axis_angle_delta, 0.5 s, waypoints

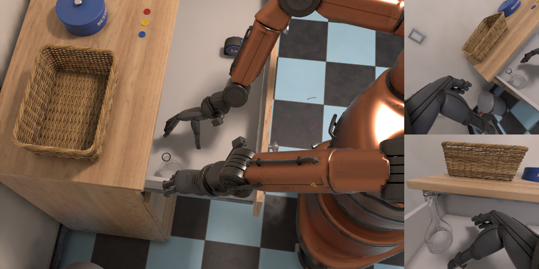R 615 30 76, 19 67 -72, 96 -26 0, 81, tips 13 -10 103, 18 89 104, 3 90 105, -11 90 102. L 543 231 317, 0 0 -100, -100 0 0, 81, tips 13 10 103, 18 -89 104, 3 -89 105, -11 -90 102. Camera 434 521 1361, 9 -37 -92, -99 -14 -4

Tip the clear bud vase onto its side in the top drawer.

right position: 0.1 0.4 -0.2; rotation: 0.96 -0.29 0.00 1.5
left position: 0.0 0.0 0.0
